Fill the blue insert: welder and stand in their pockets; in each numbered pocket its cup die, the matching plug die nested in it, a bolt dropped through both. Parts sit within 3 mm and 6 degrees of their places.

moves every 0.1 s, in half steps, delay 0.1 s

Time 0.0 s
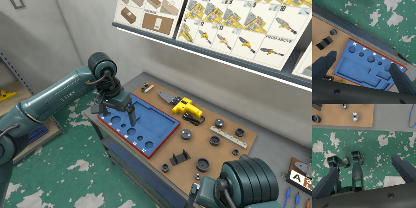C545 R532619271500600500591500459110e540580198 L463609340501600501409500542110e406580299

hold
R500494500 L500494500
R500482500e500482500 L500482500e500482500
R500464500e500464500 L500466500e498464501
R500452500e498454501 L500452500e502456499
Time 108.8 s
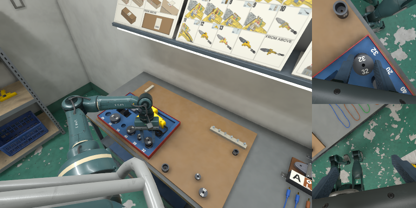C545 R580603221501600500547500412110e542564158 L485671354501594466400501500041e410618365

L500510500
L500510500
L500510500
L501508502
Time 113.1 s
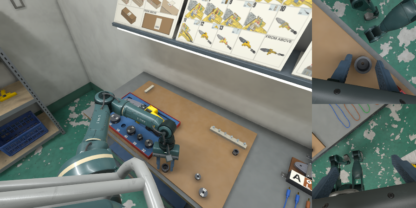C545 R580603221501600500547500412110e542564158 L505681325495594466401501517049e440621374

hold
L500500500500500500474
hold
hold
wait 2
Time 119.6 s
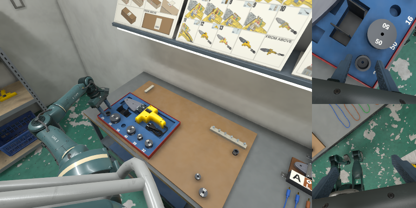C545 R580603221501600500547500412110e542565158 L422674410533594489466501406049e385624343

L543438471
L566464455
L581486445
L588498440e496504493
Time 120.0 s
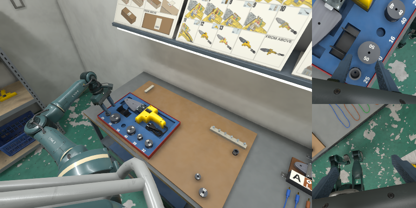C545 R580603221501600500547500412110e542565158 L433663402533594489466501406049e384622342

L589502439e498506497
L589502439e502502503
L590502441e508498512
L590504441e512498518
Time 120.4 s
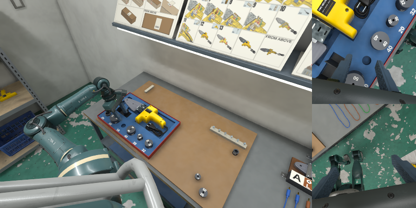C545 R580603221501600500547500412110e542565159 L452663389533594489466501406049e383623341

L589504439e521498527
L589502439e528498534
L589502442e530494537
L590502441e539492543
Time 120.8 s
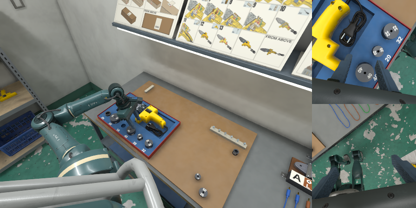C545 R580603221501600500547500412110e542565159 L470664377533594489466501406049e387622347

L588502440e547492548
L588502438e556492551
L587502436
L585502433
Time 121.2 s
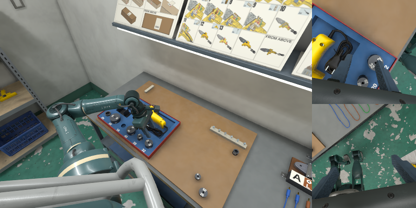C545 R580603221501600500547500412110e542565158 L492665362533594489466501406049e398620357

L582502432
L579502432
L579502427
L575502422
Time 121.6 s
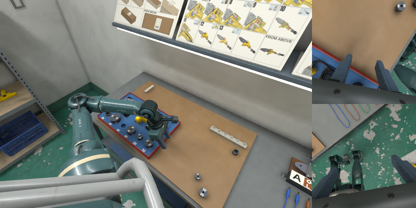C545 R580603221501600500547500412110e542565158 L510665347533594488466500406049e416618368

L571502420e607490526
L568502418e612486518
L564502416e615488509
L561502412e620490498
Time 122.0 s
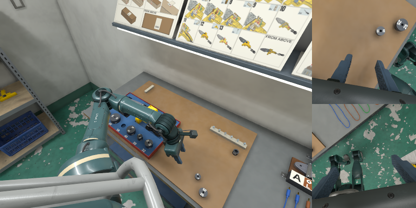C545 R580603221501600500547500412110e542564158 L525665329533594488466500406049e440616374

L559502412
L559502412
L555508414
L550520420
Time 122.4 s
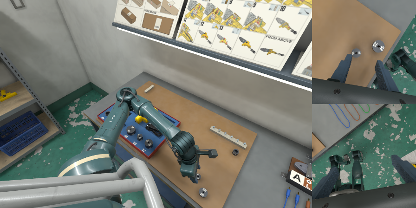C545 R580603221501600500547500412110e542565158 L537666312533594488466500406049e466615372

L536532442
L519536470e536510482
L506528491
L502514499
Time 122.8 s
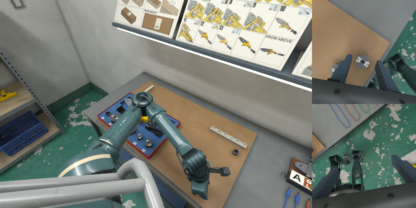C545 R580603221501600500547500412110e542565158 L545673299533594488466500406049e483617366

hold
hold
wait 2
L498514501
L498530501
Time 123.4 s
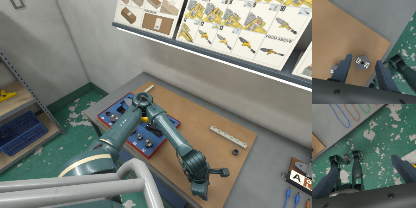C545 R580603221501600500547500412110e542565159 L545674299533594488466500406049e483617366

L500534500
L500528500
L500516500
hold
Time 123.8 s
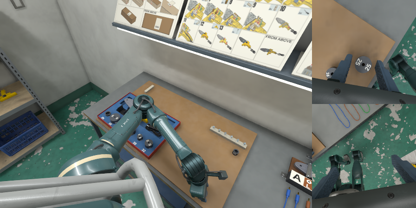C545 R580603221501600500547500412110e542565159 L545680299533594488466500406049e483621366

hold
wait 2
L500500500500500500474
hold
hold
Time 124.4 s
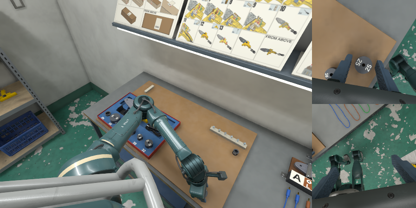C545 R580603221501600500547500412110e542565159 L545681299533594488466500406044e483621366

hold
hold
hold
L500488500
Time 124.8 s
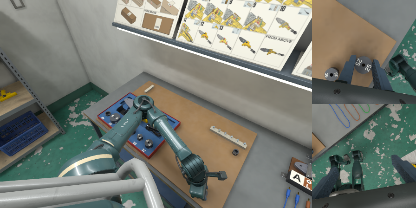C545 R580603221501600500547500412110e542565159 L545681299533594488466500406033e483621366

L500470500
L498448501
L496428505
L486428522
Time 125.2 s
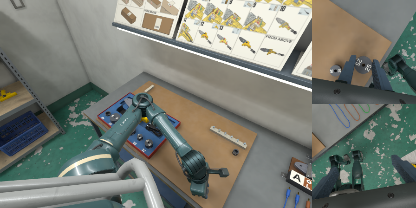C545 R580603221501600500547500412110e542565159 L544673300533594488466500406033e482618366

L469442547
L455464569e412482531
L445486583
L443498587
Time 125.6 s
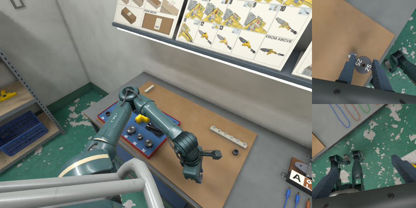C545 R580603221501600500547500412110e542565159 L538662309533594488466500406033e470613371

L443502587
L440502586
L438500583
L434500581
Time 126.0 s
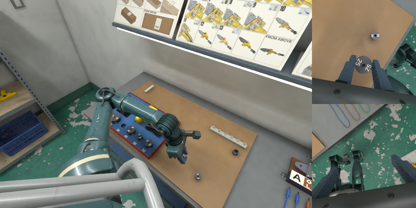C545 R580603221501600500547500412110e542565159 L524662330533593488466500406033e444615375

L430500579
L428500576
L427500574
L425502571
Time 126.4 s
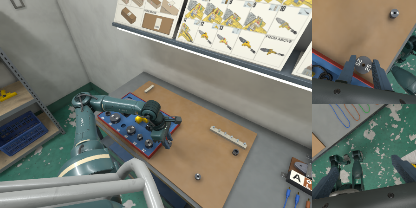C545 R580603221501600500547500412110e542565159 L508662347534593488466500406033e420618370

L421502568
Re502500499 L417500566e425512450
L417500563
L416500562
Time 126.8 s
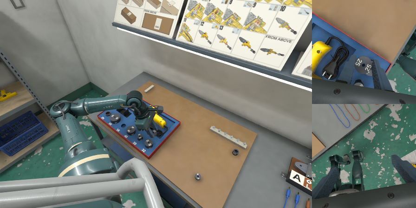C545 R580603221501600500547500412110e542565158 L491662362534593488466500406033e401620359

L413500561
L414500558e461512457
L414500558
L414500558
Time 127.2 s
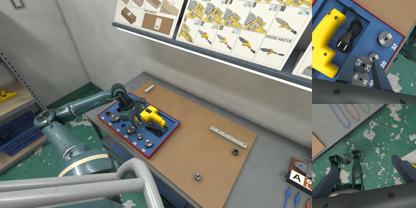C545 R580603221501600500547500412110e542565158 L472662375534593488466500406033e389622348

L412500560
L412500560e485508478
L414502558
L414502558
